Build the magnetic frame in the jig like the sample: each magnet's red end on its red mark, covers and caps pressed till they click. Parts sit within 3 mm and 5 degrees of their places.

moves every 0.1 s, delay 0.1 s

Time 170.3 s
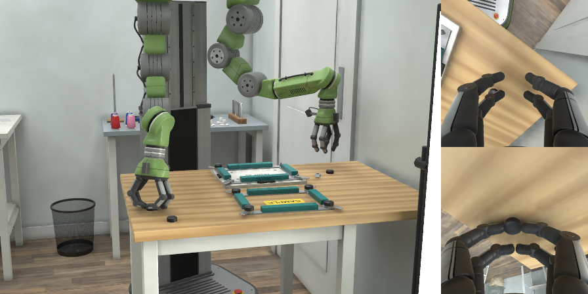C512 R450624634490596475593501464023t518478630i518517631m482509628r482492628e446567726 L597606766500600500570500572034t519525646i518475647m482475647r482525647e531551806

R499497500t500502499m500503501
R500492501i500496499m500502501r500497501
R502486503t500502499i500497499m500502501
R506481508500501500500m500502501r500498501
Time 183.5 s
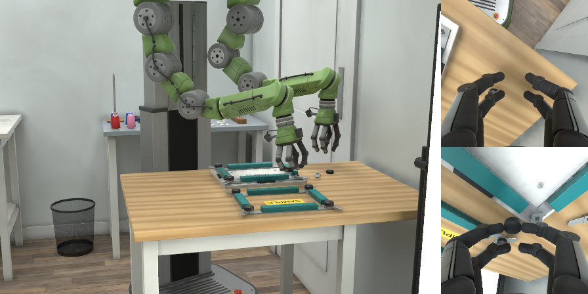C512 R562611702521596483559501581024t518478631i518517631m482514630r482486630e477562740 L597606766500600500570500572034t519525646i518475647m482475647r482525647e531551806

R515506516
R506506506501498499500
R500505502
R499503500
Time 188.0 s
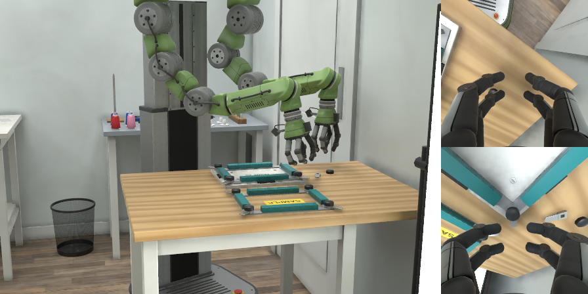C512 R570608711523596486553500585037t518473630i518526631m482526631r482475630e482560742 L597606766500600500570501572034t519525646i518475647m482475647r482525647e531551806

hold
hold
B496501500
B484504500
B469508499
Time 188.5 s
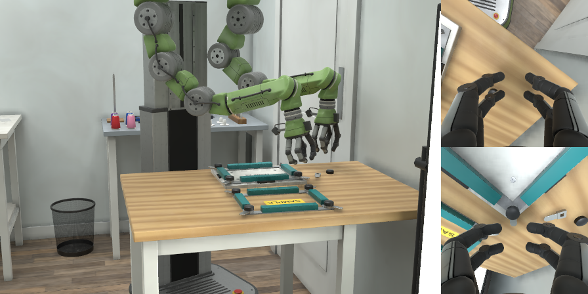C512 R570607711523596486553500585037t518474630i518526631m482526631r482474630e482559742 L597606767500600500570500572034t519525646i518475647m482475647r482525647e531551806

B457511498
B455512499
B461510499
B475507499
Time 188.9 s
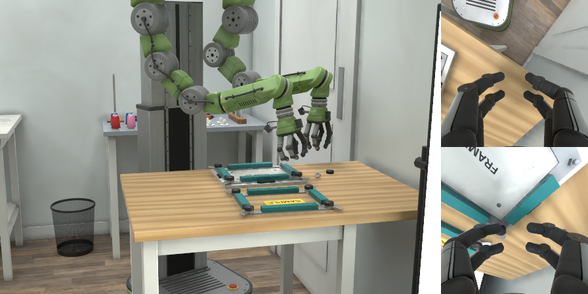C512 R564607727523596485553500585037t518474630i518526631m482526631r482474630e476560758 L591606782500600499570500572034t519525646i518475647m482475647r482525647e525551822

hold
hold
hold
hold
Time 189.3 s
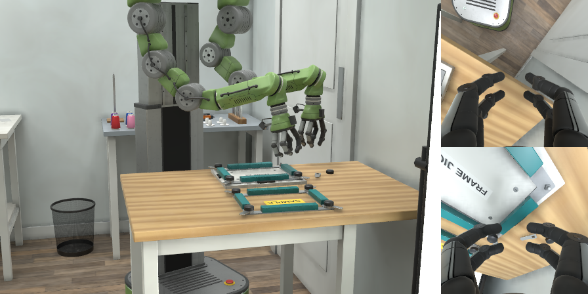C512 R561607733523596485553500585037t518474630i518526631m482526631r482474630e474559763 L589606788500600499570501571034t519525646i518475647m482475647r482525647e523551827

hold
hold
hold
hold
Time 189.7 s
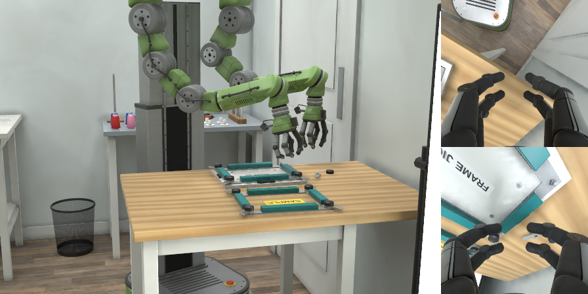C512 R562607733523596485553500585037t518474630i518526631m482526631r482474630e474560763 L589606788500600499570501571034t519525646i518475647m482475647r482525647e523551827

hold
hold
Lt500501501i500498500m500499500r500501500
Lt500511504i500489503m500489503r500511503
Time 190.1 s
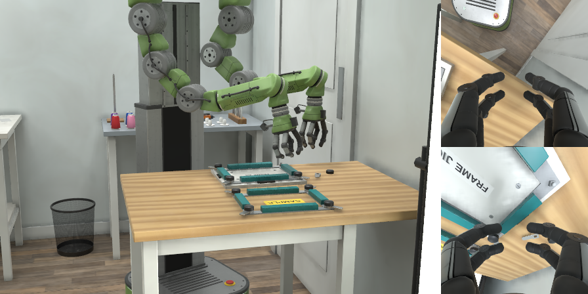C512 R562607732523596486553500585037t518474630i518526631m482526631r482474630e474559763 L589607787500600500570500571034t519525646i518475647m482475647r482525647e523551827

Lt500526505i500472504m500472504r500528504
Lt500540501i500459501m500461501r500541501
Lt500536497i500461497m500461497r500539497
hold
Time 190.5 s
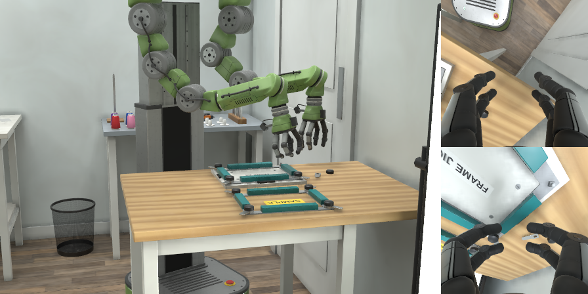C512 R562607733523596485553500585037t518474630i518526631m482526631r482474630e474559763 L589606788500600499570501571082t519549651i518451651m482452651r482549651e523551827

Lt500513497
Lt500506498
hold
hold
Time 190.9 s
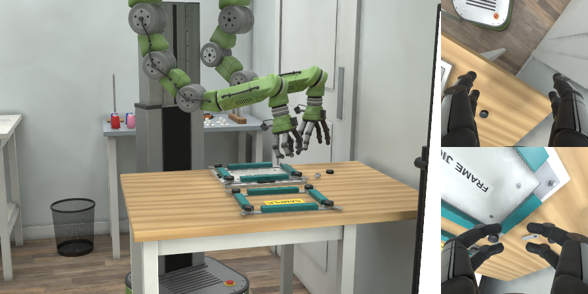C512 R562607732523596485553500585037t518474630i518526631m482526631r482474630e474559763 L589606787500600500570500571126t519575647i518427647m482426647r482573647e523551827

R495499499500501500500 L498499499500501500500t500494500i500504500m500504500r500496500
R490499495501503500500 L498500495500503500500t500488501i500510500m500510500r500490500
R478499486502506500500 L498500486500507500500t500487501i500511500m500511500r500489500
R466499477502510499500 L497500477500511500500t500490500i500511499m500510499r500489499
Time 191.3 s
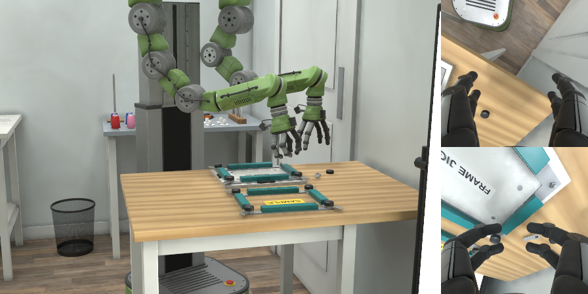C512 R561607732523596485554500584037t518474630i518526631m482526631r482474630e473560763 L589606787500600500571501571126t519572647i518429647m482429647r482571647e523551827

R454500469503513500500 L497500470500515500500t500493499i500510499m500510499r500490499
R449499466503515500500 L496500467500517499500t500495499i500511499m500510499r500489499
R447499465504515501500 L496500465499518499500t500495500i500512500m500511500r500488500
R446499464504516501500 L497501465499518500500t500494500i500513498m500512499r500487498
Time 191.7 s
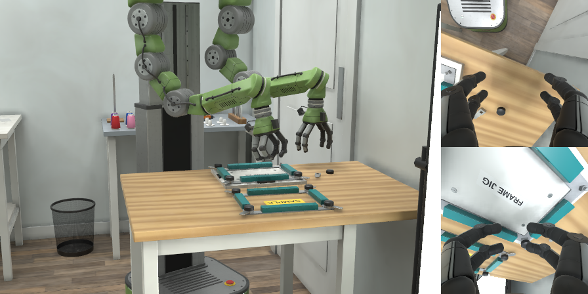C512 R545607721521597486567496574037t518474630i518526631m482526631r482474630e462564762 L588607777499600500582500557100t519558647i518443646m482443647r482557646e528551822

R446499464504516501500 L497501465499518500500t500493500i500513493m500513495r500487493
R446499464504516502500 L497501465500519500500t500492500i500513489m500512491r500487489
R446499464504516502500 L497501465500519500500t500492499i500513486m500513485r500487486
R446499464503516502500 L497501465499518500500t500491496i500511490m500512488r500489490
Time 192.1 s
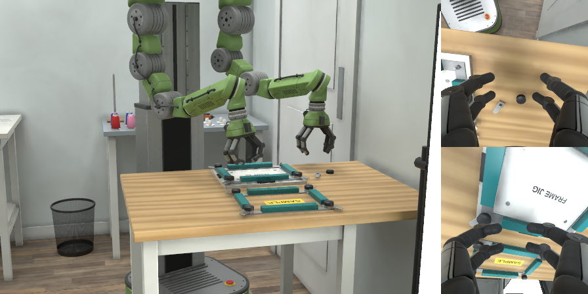C512 R522607706518598487582492556037t518474630i518526631m482526631r482474630e452566760 L587608761500600500595500532076t519551647i518459642m482458644r482541642e533551814

R446500464504516503500 L497500465499517500500t500491493i500510495m500511493r500490495
R447499464504515503500 L497501466499518500500t500490489i500503499m500503498r500497499
R447499464504515503500 L497503466499518500500t500488488i500504500m500504500r500496500
R447499464504516503500 L497507467499517499500t500489491m500503500
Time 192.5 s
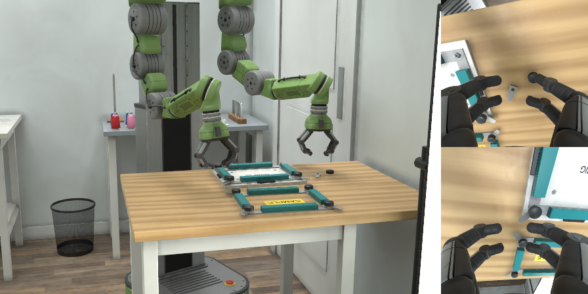C512 R499606690513599490593492535037t518474630i518526631m482526631r482474630e447565756 L586608746499600500600501505051t519540642i518473631m482472631r482527631e538549804

R447499464503516503500 L498513472499515499500t500491495
R447498464503515503500 L498520479499511500500t500502501i500504498m500504498r500495498
R447498465504515504500 L498523488499506500500t500497500i500501500m500501500r500499500
R447498465504515504500 L499523496499503499500
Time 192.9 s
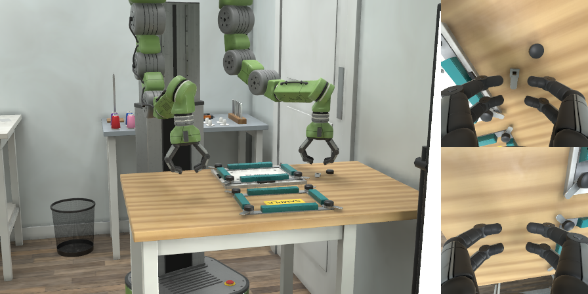C512 R476607674507600493599493513037t518474630i518526631m482526631r482474630e444563747 L585613732499600500598501481036t519527631i518475631m482475631r482525631e542548794

R452499469503514504500 L500519501i500499501r500502501
R460499474503512504500 L500512501t500498499
R474498483502508503500 L500506502r500501500
R487498492 L500501502500500500500
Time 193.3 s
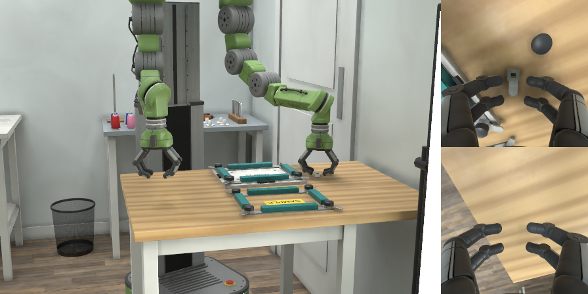C512 R455606660502600499600498491037t518474630i518526631m482526631r482474630e440558734 L585622730500600500597500476033t519525631i518476631m482476631r482524631e542550793

R496499498499501501500
hold
hold
R500499501500500500500
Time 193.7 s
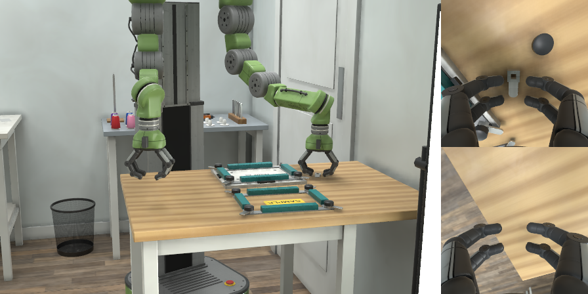C512 R449606656500600500599500486037t518474630i518526631m482526631r482474630e439556732 L585623730500600500597500477032t519524631i518476631m482476631r482525631e542550793

hold
L499500501t500497500i500503500m500503500r500497500
L499504502500499500500t500495500i500505500m500505500r500495500
L499508504i500505500m500505500r500495500
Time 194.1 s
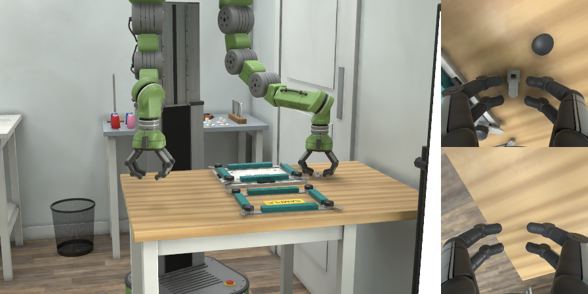C512 R449606656500600500599500486037t518474630i518526631m482526631r482474630e439556732 L585623730500600500597500477032t519524631i518476631m482476631r482524631e542550793

L499507504t500497500i500505500m500505500r500495500
Lt500498500i500505500m500505500r500495500
L500501501t500498500i500505500m500505500r500495500
L500501501t500497500i500505500m500505500r500495500
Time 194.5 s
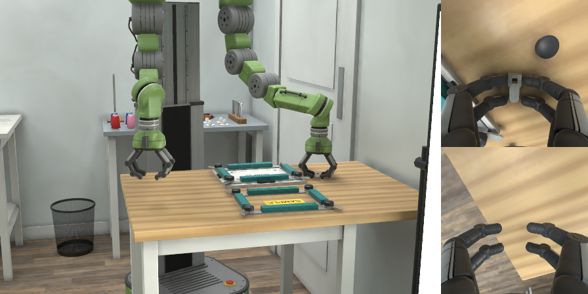C512 R449606656500600500599500486037t518474630i518526631m482526631r482474630e439556732 L585626731500600500597500477021t519519631i518482631m482482631r482518631e542551794

Lt500497500i500502500m500505500r500495500
Lt500502500i500499500m500505500r500495500
Lt500499499i500503498m500503498r500497498
Lt500496498i500509496m500507496r500493496
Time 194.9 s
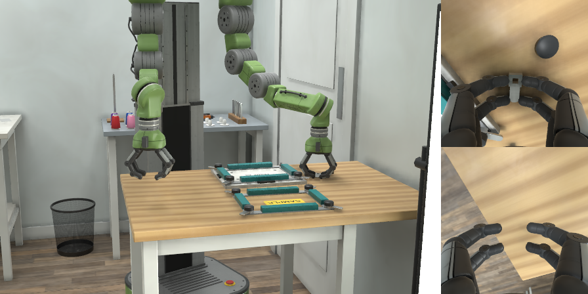C512 R449606656500600500599500486037t518474630i518526631m482526631r482474630e439556732 L585626730500600500597500477018t519518631i518484631m482486631r482514631e542551793

Lt500492496i500513493m500511493r500489493
Lt500492496m500512493r500488493
Lm500511494r500489494
Lm500510495
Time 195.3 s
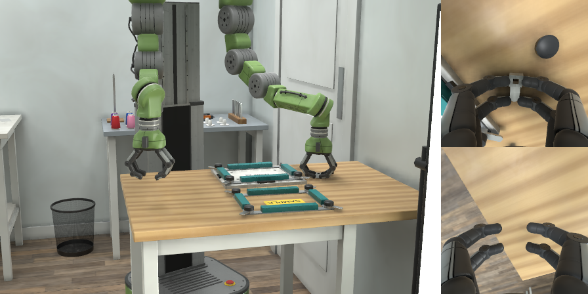C512 R449606656500600500599500486037t518474630i518526631m482526631r482474630e439556732 L585626730500600500597500477015t519517630i518486630m482488629r482513629e542551793

L499497501
L499492502500499500500
L499485502500497500500
L498480503500493500500
L495478507500483500500
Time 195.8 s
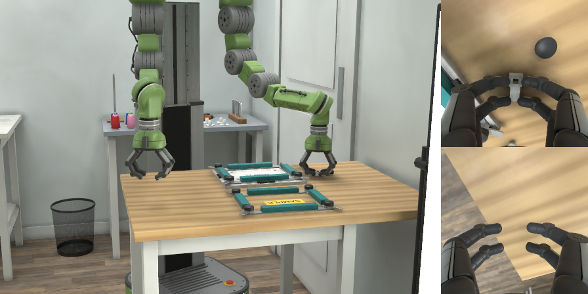C512 R449606656500600500599500486037t518474630i518526631m482526631r482474630e439556732 L585624731500600500598500478015t519517630i518486630m482488629r482513629e541550794

L491479511500472500500
L488484514500464500500
L486489515500459501500
L485494516500456501500
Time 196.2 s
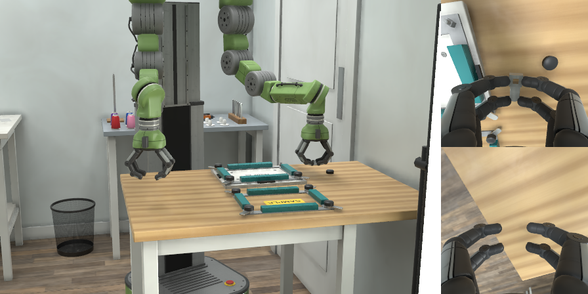C512 R449606656500600500599500486037t518474630i518526631m482526631r482474630e439556732 L582615734500600500600500509015t519517630i518486630m482488629r482513629e538549799

L485498516500455500500
L486500516500456500500
L486500516500456501500
L486500516500456501500e490501514
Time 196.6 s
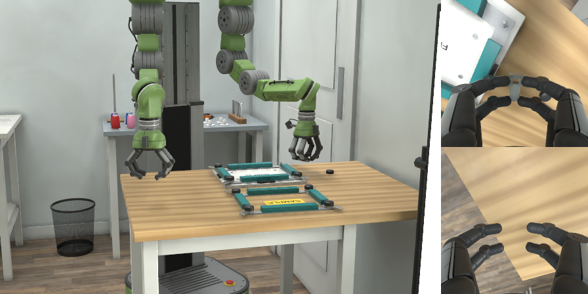C512 R449606656500600500599500486037t518474630i518526631m482526631r482474630e439556732 L575613741501600499568500574015t519517630i518486630m482488629r482513629e532549806

L485500516500455501500e489502515
L485499516500455500500
L486499516500456500500
L486500517500456501500
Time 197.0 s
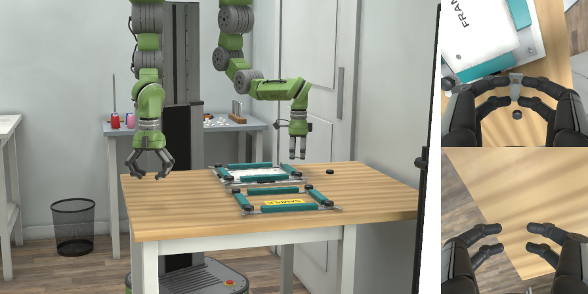C512 R449606656500600500599500486037t518474630i518526631m482526631r482474630e440556732 L568613748501600499508501600015t519517630i518486630m482488629r482513629e527549813

L486500517500456501500
L486501516500456500500
L486501515500457500500
L488503513500464501500i500512494r500490496
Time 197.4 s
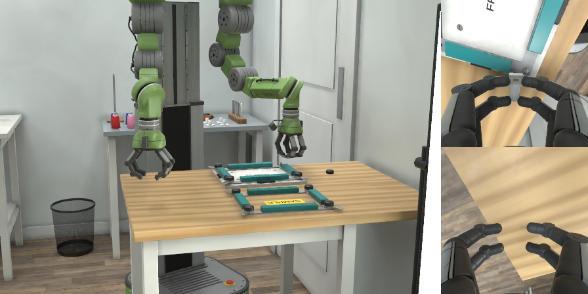C512 R449606656500600500599500486037t518474630i518526631m482526631r482474630e440556732 L562613754501600499445501584015t519517630i518486630m482488629r482513629e522547821

L491505511500472501500
L495507506500483500500
L498508503500493500500
L499507502
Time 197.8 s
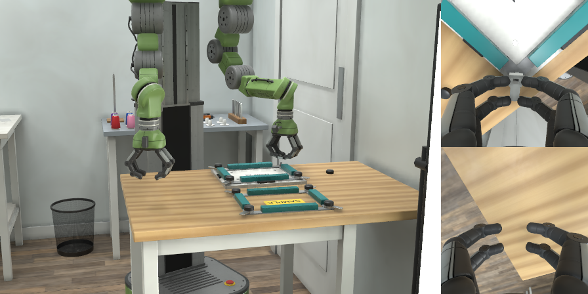C512 R449606656500600500599500486037t518474630i518526631m482526631r482474630e440556732 L558615758501600500416501554015t519517630i518486630m482488630r482513630e519546825

L500504501500500500500
hold
L500500501500500500500
hold
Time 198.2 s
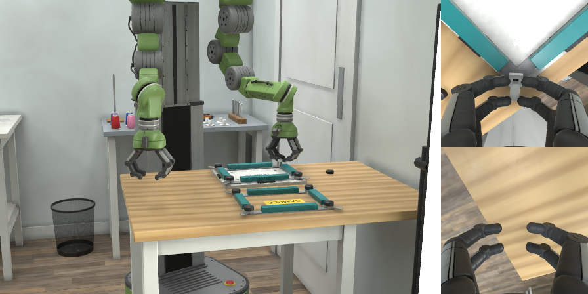C512 R449606656500600500599500486037t518474630i518526631m482526631r482474630e440556732 L558617758500600500415500552015t519517630i518486630m482488630r482513630e519547825

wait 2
L500499503504498498500
L499499504507497497500
L499499503506498497500
L500499502504498498500
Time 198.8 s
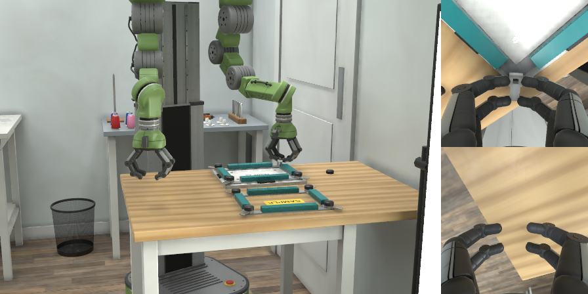C512 R449606656500600500599500486037t518474630i518526631m482526631r482474630e440556732 L558617759503600505414500550015t519517630i518486630m482488630r482513630e520546823

hold
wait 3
L500499502
hold
L500500502t500493496i500512493m500509496
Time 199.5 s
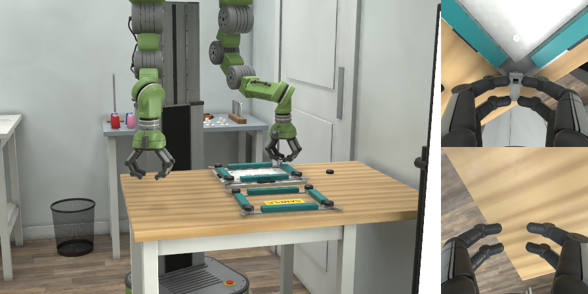C512 R449606656500600500599500486037t518474630i518526631m482526631r482474630e440556732 L558617760504600509413499549015t519517630i518486630m482488630r482513630e520546822

hold
hold
hold
L499501500
L499503500500501499500
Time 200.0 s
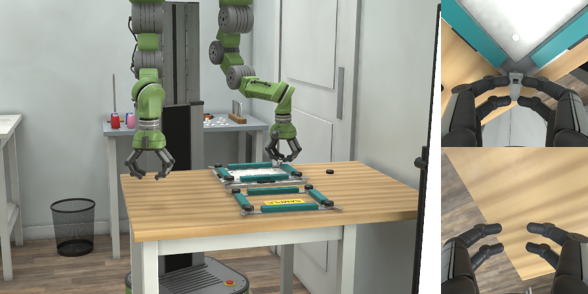C512 R449606656500600500599500486037t518474630i518526631m482526631r482474630e440556732 L558617760504600509413499549015t519517630i518486630m482488630r482513630e520546822

L500505500
L500506500
L500506501
L500505502
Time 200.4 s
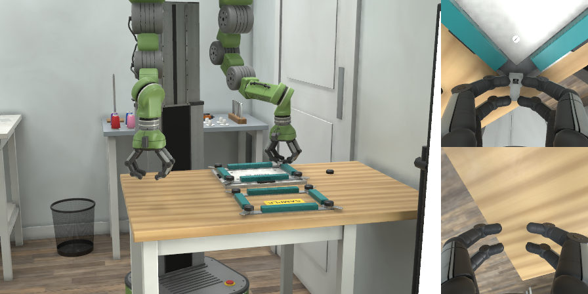C512 R449606656500600500599500486037t518474630i518526631m482526631r482474630e440556732 L558619759505599509413500549015t519517630i518486630m482488630r482513630e520546822

L500504501
L500502501
hold
hold
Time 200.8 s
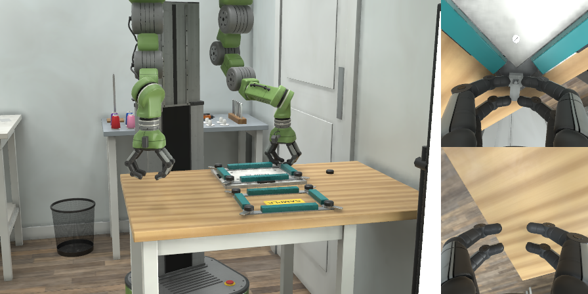C512 R449606656500600500599500486037t518474630i518526631m482526631r482474630e440556732 L558621760505599509413500549015t519517630i518486630m482488630r482513630e520547822

L500500501t500496498i500507497m500505498r500495498
L500501501t500499500i500501500m500501500r500499500
Lt500501500i500499500m500499500r500501500
Lt500502500i500498500m500498500r500502500
L500496501t500503500i500498500m500497500r500503500
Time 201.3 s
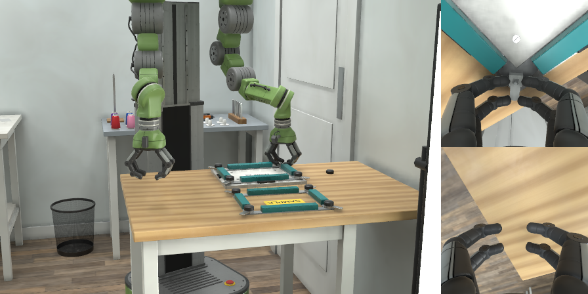C512 R449606656500600500599500486037t518474630i518526631m482526631r482474630e440556732 L558621760505599509413500549017t519518630i518485630m482487631r482513631e520547822

L500492501t500503500i500497500m500497500r500503500
L500487501t500508501i500491500m500489500r500510500
L502483501500499500500t500510501i500488500m500487500r500513500
L511482498501494500500t500507500
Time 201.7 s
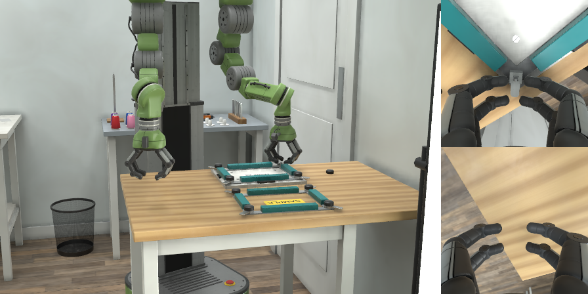C512 R449606656500600500599500486037t518474630i518526631m482526631r482474630e440556732 L558618759505599509413500549025t519522630i518481630m482483631r482517631e520546822

L523484494503489500500t500503500
L539490490505481500500m500497500
L551496486507475500500
L557500484508473499500
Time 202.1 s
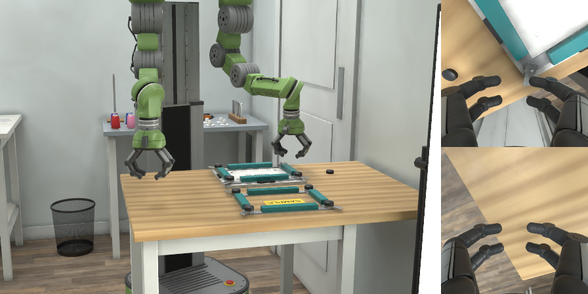C512 R449606656500600500599500486037t518474630i518526631m482526631r482474630e440556732 L565613758504599512408499539041t519529630i518472630m482472631r482528631e526543814

L556502485507474498500
Re500499499 L548506488506477497500e542490461
Re500498499 L539510490505481497500e536497468
Re500497499 L525513495503488497500e525502478
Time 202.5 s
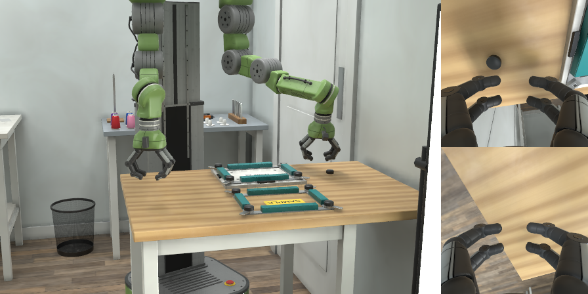C512 R450606656500600500599500486037t518474630i518526631m482526631r482474630e440556732 L588613751497597524400497500042t519529631i518471630m482472631r482528631e545537794

L511514498501494498500
L503513500
L500509501
L499505501
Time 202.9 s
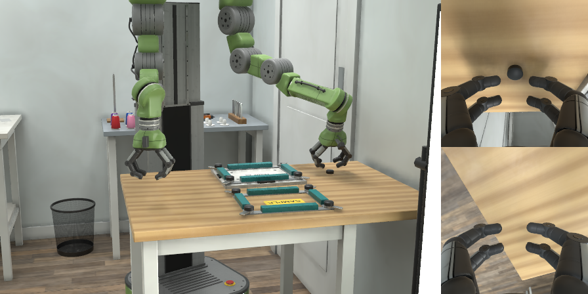C512 R449606656500600500599500486037t518474630i518526631m482526631r482474630e439555732 L598619749495596528401500484042t519529631i518471630m482471631r482528631e553537788

R500499501
hold
hold
L499506503t500494500i500504500m500505500r500495500
L499511504t500488500i500510500m500510500r500490500
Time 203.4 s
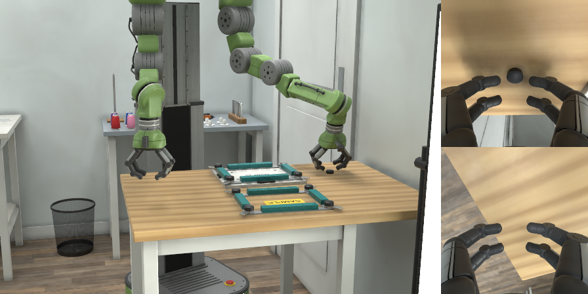C512 R449606656500600500599500486037t518474630i518526631m482526631r482474630e439555732 L598621749496596528401500485042t519529631i518471630m482471631r482528631e552538788

L499509504t500498500i500501500m500502500r500498500
L500504502t500497498i500505498m500505497r500495497
Lt500501500i500503500m500503500r500497500
Lm500505500r500495500
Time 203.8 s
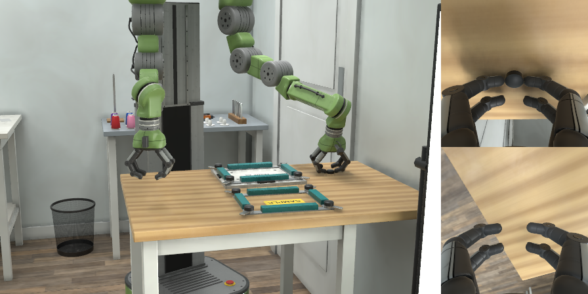C512 R449606656500600500599500486037t518474630i518526631m482526631r482474630e439555732 L598624750496596528401500485029t519522630i518477629m482477630r482523630e553539788

Lt500498501i500503501
Lt500501501i500499501m500501500r500499500
Lt500498499i500505499m500504498r500496498
Lt500494497i500510496m500509495r500491495
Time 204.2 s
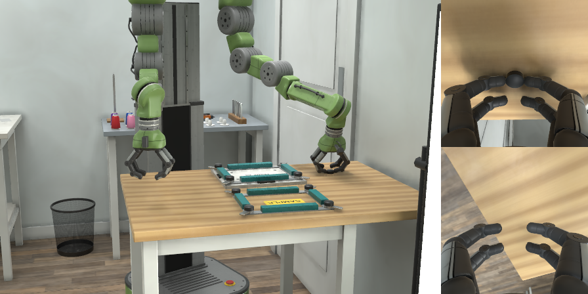C512 R449606656500600500599500486037t518474630i518526631m482526631r482474630e439555732 L598624750496596527401500485026t519521630i518479630m482481630r482518630e553539788

Lt500492496i500514493m500513493r500487493
Li500512494m500510495r500490495
Lt500490497i500514495m500508498r500492498
Lm500504500r500496500
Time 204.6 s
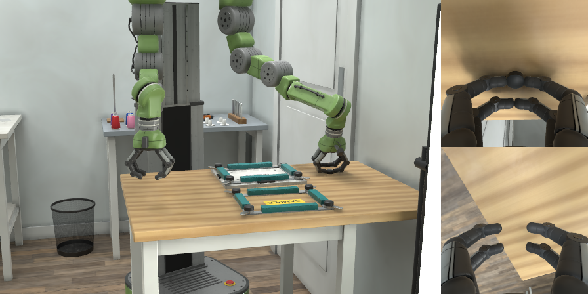C512 R449606656500600500599500486037t518474630i518526631m482526631r482474630e439555732 L598625750496596528401500485023t519520629i518481629m482493624r482507624e553539788

L499496501t500491498i500513496m500501501r500499501
L499492502t500493498i500510496m500499501r500501501
L497486502500502500500t500496499i500507498m500495503r500505503
L491481503500504500500t500498499i500504499m500493504r500508504
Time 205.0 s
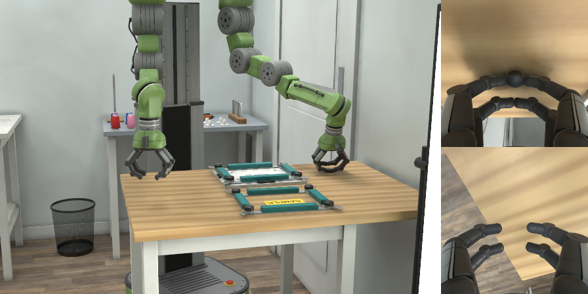C512 R449606656500600500599500486037t518474630i518526631m482526631r482474630e439555732 L597622750496596528401500485023t519519631i518481630m482493626r482507626e552539789

L478479506500510500500
L466480510500517500500i500504498r500504501
L455484512500523500500t500498499i500503499m500497501
L449488513501526500500r500501500e460512530
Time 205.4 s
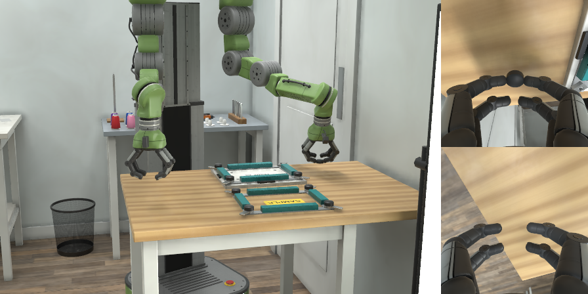C512 R449606656500600500599500486037t518474630i518526631m482526631r482474630e439555732 L587614752502596527400501504024t519520631i518480631m482487630r482514629e543540795

L447495514501526501500i500502499r500502501e463513531
Re500504498 L450500514501526501500e481506517
L458504512501522501500i500504498m500501499r500499500
L467506509500517501500t500496499i500506497m500502499r500498499
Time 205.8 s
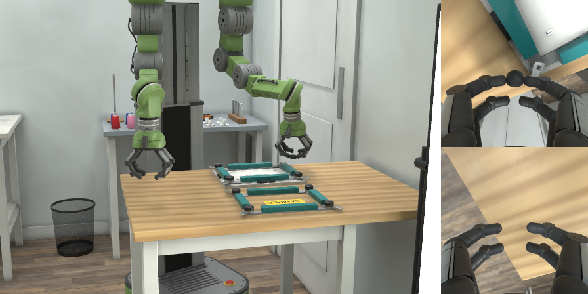C512 R449606656500600500599500486037t518474630i518526631m482526631r482474630e439556732 L566612757512596525409501541025t519520631i518480631m482485630r482516630e526544809

L480507506500510501500t500496498i500507496m500503498r500497498
L491508503500504501500i500506497m500502499r500498499
L497506502500501500500t499497498i500504498m500499500r500501500
L499504501i500504499r500501501
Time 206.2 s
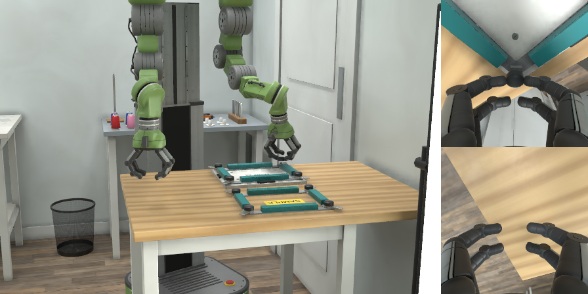C512 R449606656500600500599500486037t518474630i518526631m482526631r482474630e440556732 L558615759515596523415501552024t519520631i518481630m482487628r482513628e521545816

L500502501t500497499
L500500501500500501500
hold
hold
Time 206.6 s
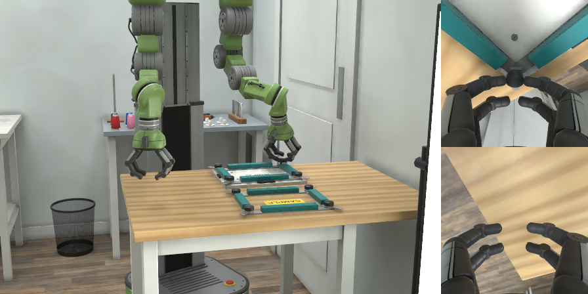C512 R449606656500600500599500486037t518474630i518526631m482526631r482474630e440556732 L558616759515596524415500553024t519520631i518480631m482486629r482514629e521546816

L500501503
L500502503
L500503503
L500503502
